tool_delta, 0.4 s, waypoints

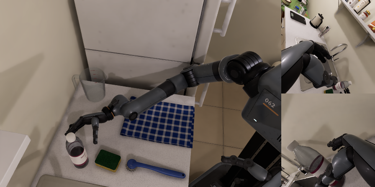R -234 904 504, -26 15 -95, -96 0 27, 96, tips 17 -13 122, 29 106 123, 6 107 125, -18 107 121. L 201 597 234, -84 21 49, 44 -25 86, 52, tips 17 -13 123, 27 -81 125, 6 -81 124, -13 -40 67. Camera 1021, 0 78 63, 100 0 0

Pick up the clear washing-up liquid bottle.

R509501568t500500500r500500500 L500500500t500500500i500500500m500501500r500500500
